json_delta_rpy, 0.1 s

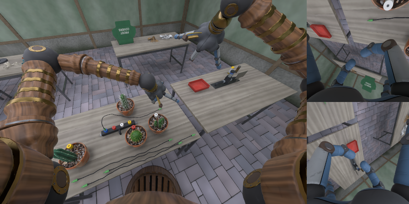R 702 -223 619, 57 2 -82, 67 -58 46, 25, tips 0 -22 163, 144 0 159, 0 22 163, -144 0 159. L 641 -25 343, 51 -24 -82, -73 39 -57, 25, tips 0 22 163, 146 0 158, 0 -22 163, -146 0 158. Base. Camera 115 1 892, 63 2 -77, 3 -100 0

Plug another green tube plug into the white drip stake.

{"left": {"position": {"x": -23.0, "y": -9.6, "z": -12.3}, "rotation": {"roll": -1.0, "pitch": 1.4, "yaw": 1.1}}}
